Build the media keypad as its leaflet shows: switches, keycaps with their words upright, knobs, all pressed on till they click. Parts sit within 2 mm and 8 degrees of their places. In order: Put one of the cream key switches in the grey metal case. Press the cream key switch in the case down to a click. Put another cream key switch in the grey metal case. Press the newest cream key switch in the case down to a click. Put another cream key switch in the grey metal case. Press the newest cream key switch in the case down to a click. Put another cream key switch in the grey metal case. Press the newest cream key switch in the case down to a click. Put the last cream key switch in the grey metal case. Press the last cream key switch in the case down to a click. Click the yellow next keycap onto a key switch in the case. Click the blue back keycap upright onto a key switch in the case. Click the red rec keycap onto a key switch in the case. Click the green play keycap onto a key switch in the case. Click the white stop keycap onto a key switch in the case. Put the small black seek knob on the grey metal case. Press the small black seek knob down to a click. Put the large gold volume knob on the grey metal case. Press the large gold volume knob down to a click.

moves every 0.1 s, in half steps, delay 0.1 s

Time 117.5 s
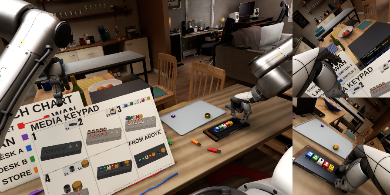C524 R590611412499600502461497592012t515530634i516569634m507548580r489543571e670509395 L434541369500600500536500407103t509510633i525388635m507387635r489387631e430549281

R505522494t500499500i500506502
R505510494i500507503
R504496495t500497500i500510502
R503476497i500510502
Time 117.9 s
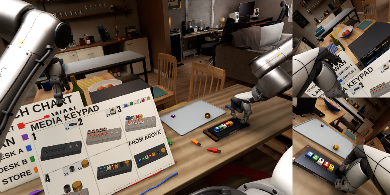C524 R590610412499600502462498592014t515529634i517570634m507548581r489543571e670509394 L434542369500600500536500407103t509510633i525388635m507387635r489387631e430550281

R496458505i499509501e509480476
R476464532498506499500i500499500e476480498
R450484562500514500500i500496499e434488526
R431504585500520500500i500495499e409500543
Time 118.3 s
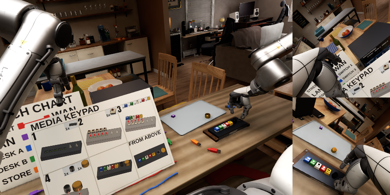C524 R589605413500600500462500593021t515527634i516580636m507548581r489543571e670505392 L434542370500600500536500407103t509510633i525388635m507387635r489387631e430550281

R425514592500522500500e400510547
R435518581502522501500e407516542
R446520564503520503500e421520535
R464524543503516503500e440522528
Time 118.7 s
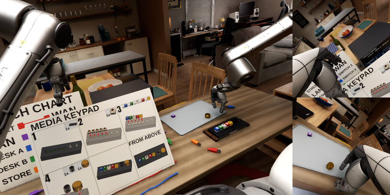C524 R573607432501600499478501598019t515527634i516575635m507548580r489543571e650506400 L433542370500600500536500407103t509510633i525388635m507387635r489387631e430549281

R481526526502512501500e458520519
R495516512
hold
R503498500
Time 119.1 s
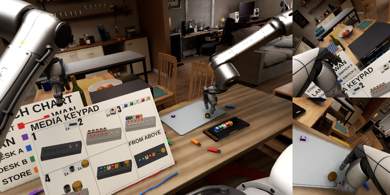C524 R567612439501600499487501599019t515527634i516575635m507547580r489543571e641510404 L434542370500600500536500407103t509510633i525388635m507387635r489387631e430550281

hold
R501502498
R496520499
R491536498i500498500
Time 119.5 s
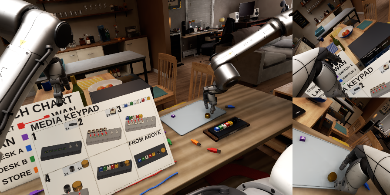C524 R567612439500600500486500599019t515527634i516575635m507547580r489543571e641510404 L434541369500600500536500407103t509510633i525388635m507387635r489387631e430550281

R494534498t501503500i500495500
R500522497
R503508497t501503500i500495500
R503502497t500503501i500495500
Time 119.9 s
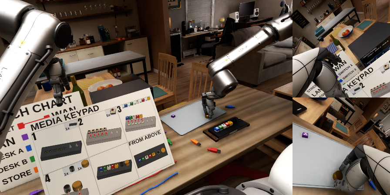C524 R566618439500600500487500599015t515529634i517571636m507547580r489543571e637513407 L434542370500600500536500407103t509510633i525388635m507387635r489387631e430550281

Ri500495500
Rt500499500i500498500
Rt500504498i500495498m500500499r500500499
Rt501509497i502491497m500500496r500500497
